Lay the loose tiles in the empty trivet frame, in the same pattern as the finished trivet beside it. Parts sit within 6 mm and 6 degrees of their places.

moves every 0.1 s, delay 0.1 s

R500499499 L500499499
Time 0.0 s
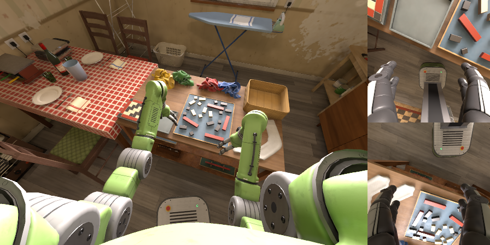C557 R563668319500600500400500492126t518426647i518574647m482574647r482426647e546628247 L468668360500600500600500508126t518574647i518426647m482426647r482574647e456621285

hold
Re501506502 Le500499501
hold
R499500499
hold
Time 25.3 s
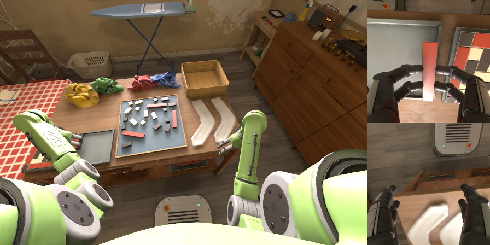C557 R563669319500600500400500492126t518426647i518574647m482574647r482426647e547631248 L351674323500600500402500482020t518519630i518483630m482482630r482518631e409624274

hold
L501498499
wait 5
L502498499
hold
L502498500
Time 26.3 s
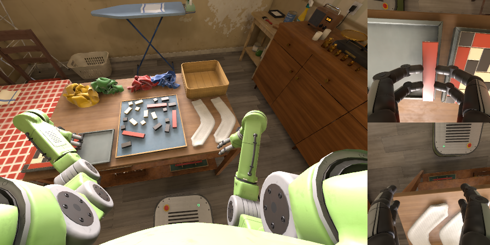C557 R563669319500600500400500492126t518426647i518574647m482574647r482426647e547631248 L351674323500600500402500482020t518519630i518483630m482482630r482518631e409624274

hold
hold
L502500497500501500500
L503501496
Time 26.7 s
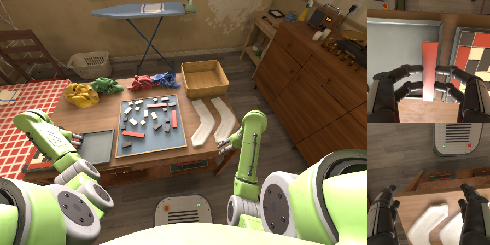C557 R563669319500600500400500492126t518426647i518574647m482574647r482426647e547631248 L352674324500600500402500482020t518519630i518483630m482482630r482518631e409624274

L503501497
L502501499
L501504499
L501508499
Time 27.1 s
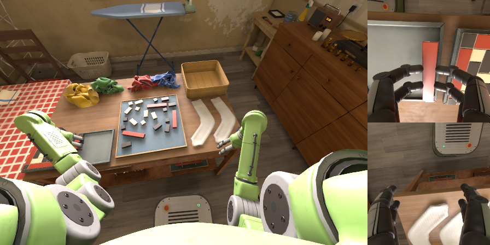C557 R563669319500600500400500492126t518426647i518574647m482574647r482426647e547631248 L352675323500600500401500483020t518519630i518483630m482482630r482518631e410625273

L501509499
L500507500
L499504501
L498501502i500506498m500507497r500492496
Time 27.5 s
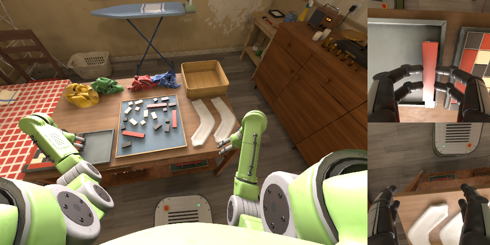C557 R563669319500600500400500492126t518426647i518574647m482574647r482426647e547631248 L352679323500600500401500483020t518519630i518483630m482482630r482518631e410626273

Lt500499499i500502499m500502499r500497499
L500499500t500501500i500499500m500499500r500501500
Lt500502500r500502500
Lt500503500i500497500m500498500r500503500
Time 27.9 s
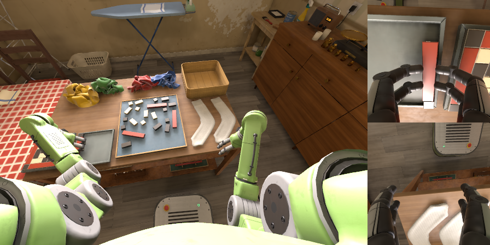C557 R563669319500600500400500492126t518426647i518574647m482574647r482426647e547631248 L351680324500600500401500483021t518519630i518482630m482482631r482518631e409626274

Lt500504500i500496500m500495500r500504500
Lt500502500i500496500m500496500
Lt500501501
hold
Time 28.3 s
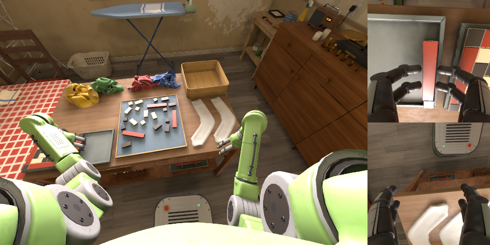C557 R563669319500600500400500492126t518426647i518574647m482574647r482426647e547631248 L351680324500600500401500483028t518523630i518479630m482478631r482522631e409626274

Li500499500m500499500r500501500
L501494499
L502489500
L506487504i500499500
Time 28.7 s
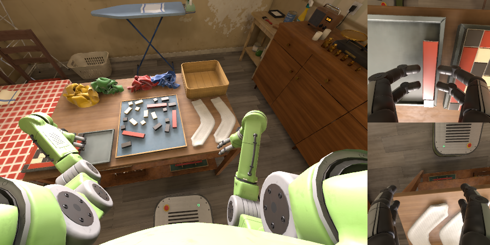C557 R563669319500600500400500492126t518426647i518574647m482574647r482426647e547631248 L351679324500600500401500483030t518523631i518477630m482477631r482523631e409626274

L512487510501501501500
L519492518502501501500
L526496525502501500500
L532499531502500500500
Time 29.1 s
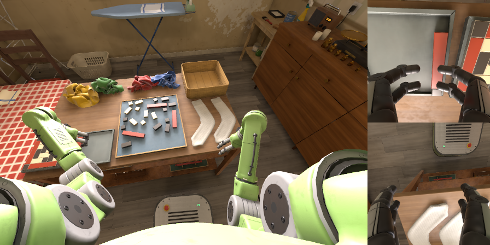C557 R563669319500600500400500492126t518426647i518574647m482574647r482426647e547631248 L357675330499600502401499484031t518523631i518476630m482477631r482523631e412625275

L534499534503500500500
L535499535503501500500
L536499534503501500500
L536499534
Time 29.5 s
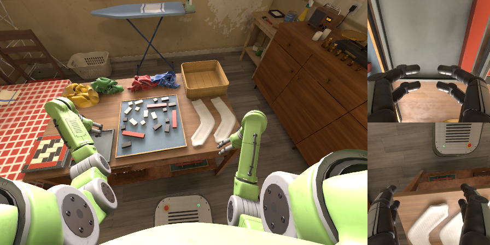C557 R563669319500600500400500492126t518426647i518574647m482574647r482426647e547631248 L372675345499600505401500485031t518523631i518476630m482477631r482523631e417626280

L536499535503500500500
L535499535503501501500
L535499535503501501500
L536499535503501500500
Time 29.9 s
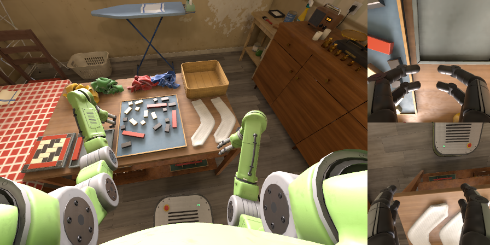C557 R563669319500600500400500492126t518426647i518574647m482574647r482426647e547631248 L386675360498600508401499486031t518523631i518476630m482477631r482523631e423625287

L535500533503500500500
L530503529503500500500
L525505523503501500500
L517505516503501500500
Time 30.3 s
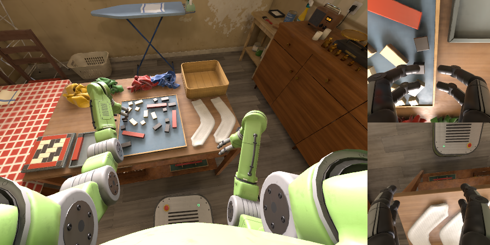C557 R563669319500600500400500492126t518426647i518574647m482574647r482426647e547631247 L400676374498599511401499486031t518523631i518476630m482477631r482523631e428622294

L510504509
L505502503
L501500500
hold
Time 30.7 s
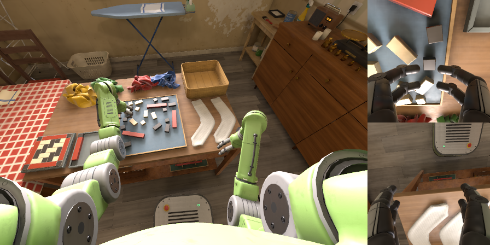C557 R563669319500600500400500492126t518426647i518574647m482574647r482426647e547631247 L404678378498599513401500487031t518523631i518476630m482477631r482523631e430621297

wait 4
L499499499
hold
hold
hold
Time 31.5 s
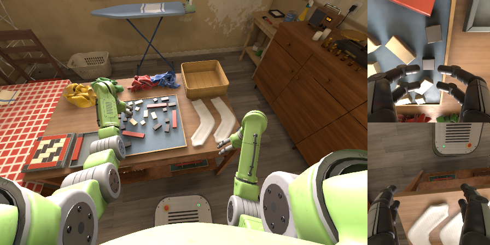C557 R563669319500600500400500492126t518426647i518574647m482574647r482426647e547631248 L404678378498599513401500487031t518523631i518476630m482477631r482523631e429621296

L500503499501498500500
L499507500501496500500r500499500
L499509500i500501500m500501500
L500507500t500497500i500502500m500503500r500497500
L500504499t500495500i500505500m500505500r500495500
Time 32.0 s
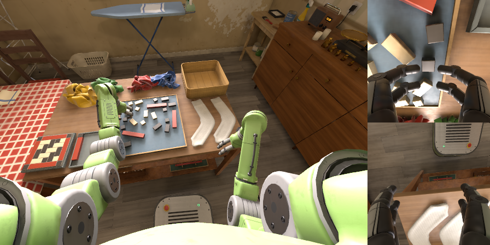C557 R563669319500600500400500492126t518426647i518574647m482574647r482426647e547631248 L403681378497599514401500483031t518523631i518476630m482477631r482523631e429621296

L501501499m500505500r500495500
Lt500497500i500505500m500505500r500495500
Lt500501500i500502500m500505500r500495500
Lt500502500i500499500m500505500r500495500
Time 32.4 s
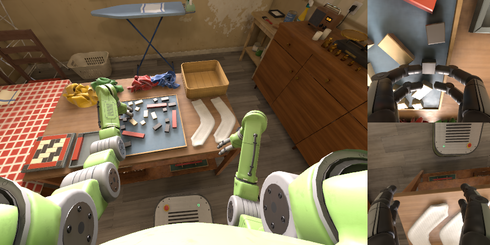C557 R563669319500600500400500492126t518426647i518574647m482574647r482426647e547631248 L403682378497599514401500483022t518519631i518481630m482482631r482518631e430621296

L500500499m500505500r500495500
Lm500505500r500495500
Lm500505500r500495500
Lm500505500r500495500
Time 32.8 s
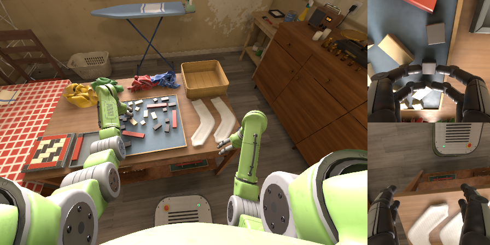C557 R563669319500600500400500492126t518426647i518574647m482574647r482426647e547631247 L403682378497599514401500483025t518521631i518480631m482488631r482512631e429621296

Lm500505500r500495500
Lm500505500r500495500
Lt500495499i500504499m500503498r500497498
Lt500492497i500508496m500506495r500494495
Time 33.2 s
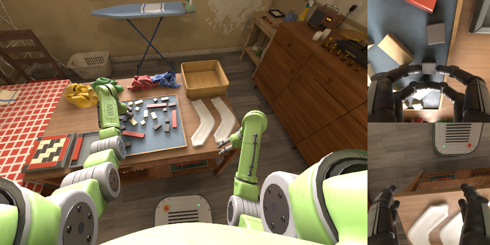C557 R563669319500600500400500492126t518426647i518574647m482574647r482426647e547631248 L403682378497599514401500483025t518521631i518480631m482493631r482507631e429621296

Lt500493499i500505500m500503499r500497499
Lt500497499i500502499m500503499r500496499
Lt500496498i500506498m500506497r500494497
L501499499m500507496r500493496
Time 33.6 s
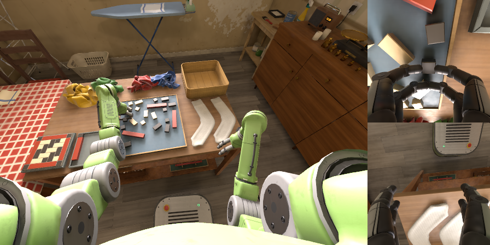C557 R563669319500600500400500492126t518426647i518574647m482574647r482426647e547631248 L403682379497599514401500483020t518517631i518481630m482494631r482506631e429621297

L501493499t500495498i500508497m500508496r500492496
L499485498t500494498m500508496
L495479492t500493497i500509496m500509495r500491495
L490478484i500511495m500511494r500489494
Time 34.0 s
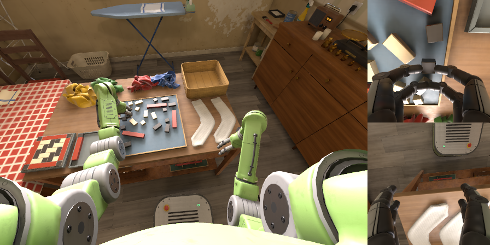C557 R563669319500600500400500492126t518426647i518574647m482574647r482426647e547631247 L403678378497599514401500483020t518517631i518481631m482494631r482506631e429621296

L483485474
L476492466t500492496
L471498459
L468499455
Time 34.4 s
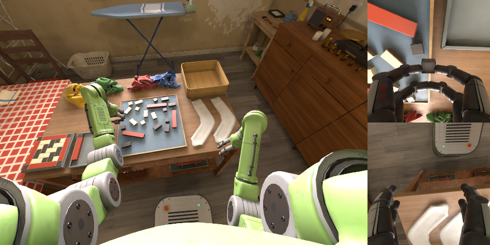C557 R563669319500600500400500492126t518426647i518574647m482574647r482426647e547631248 L393672364497599515401500483020t518517631i518481631m482494631r482505631e427626286

L467500452
L467500452
L467500452
L467500453
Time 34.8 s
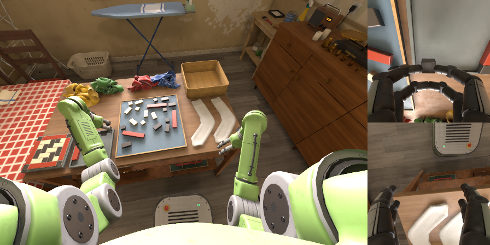C557 R563669319500600500400500492126t518426647i518574647m482574647r482426647e547631248 L381672347497599515401500483019t518516632i518481631m482494631r482505631e425630277

L467500452499501500500
L467500452
L467500453
L468500454
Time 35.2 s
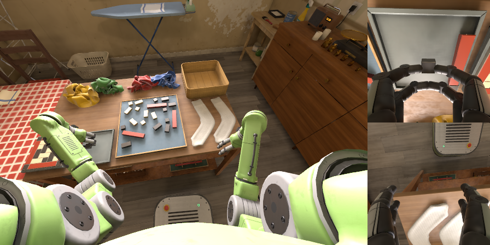C557 R563669319500600500400500492126t518426647i518574647m482574647r482426647e547631248 L367673326498599515401500484019t518516632i518481631m482494631r482505631e422633267

L472500460
L478501467
L485500477
L491500486
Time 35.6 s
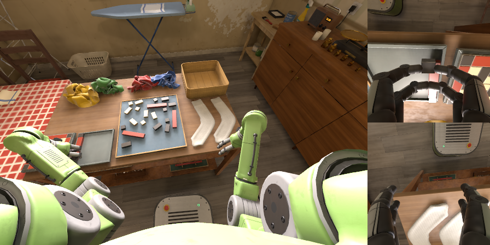C557 R563669319500600500400500492126t518426647i518574647m482574647r482426647e547631248 L356673311498599514401500484019t518516632i518481631m482494631r482505631e419633261

L496500493
hold
hold
hold
hold
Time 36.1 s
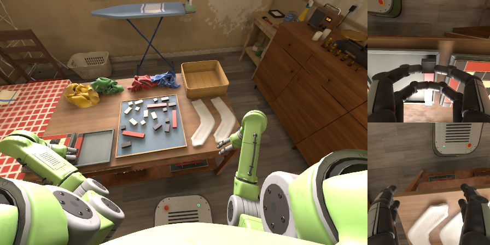C557 R563669319500600500400500492126t518426647i518574647m482574647r482426647e547631248 L354673308498599514401500484019t518516632i518481631m482494631r482505631e418633260

hold
hold
L501499499
hold
L502499499
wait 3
L500501500
L500504500500501500500
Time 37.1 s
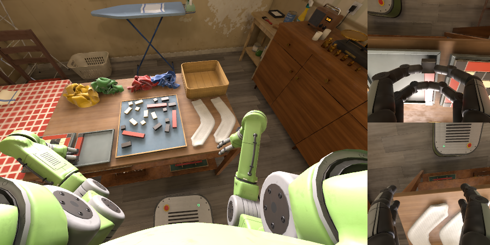C557 R563669319500600500400500492126t518426647i518574647m482574647r482426647e547631248 L354673308498599514401500484019t518516632i518481631m482494631r482505631e418633260

L501507500
L501509500
L501509500
L500507499
